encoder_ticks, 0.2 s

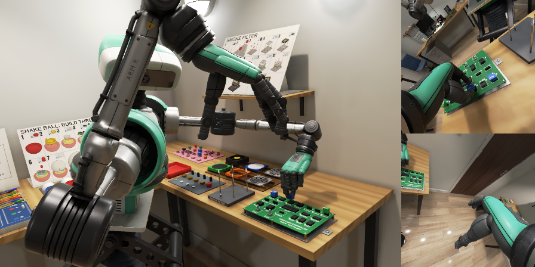R joints -21 80 95 117 98 -115 18, 299 -434 384, 0 -1 -100, 100 0 0, 96, tips 15 -12 123, 21 106 124, 4 106 125, -13 107 122, -28 104 102. L joints 92 9 -86 45 121 -98 -106, 532 9 56, -5 -4 -100, 80 59 -7, 4, tips 15 -33 124, 16 -60 125, 7 -44 66, -10 -41 60, -21 -40 54. Torso joints 196. Base. Camera 216 -901 486, 4 98 -21, 99 -6 -9
1810,2956,3128,3380,3169,740,2254,96,15,-12,123,21,106,124,4,106,125,-13,107,122,-28,104,102,3099,2149,1071,2561,3428,931,843,4,15,-33,124,16,-60,125,7,-44,66,-10,-41,60,-21,-40,54,196,0,0,2048

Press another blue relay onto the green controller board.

1810,2956,3128,3380,3169,740,2254,96,15,-12,123,21,106,124,4,106,125,-13,107,122,-28,104,102,3096,2145,1071,2557,3426,932,841,0,16,-38,123,16,-55,124,7,-44,66,-10,-41,59,-21,-40,54,196,0,0,2048
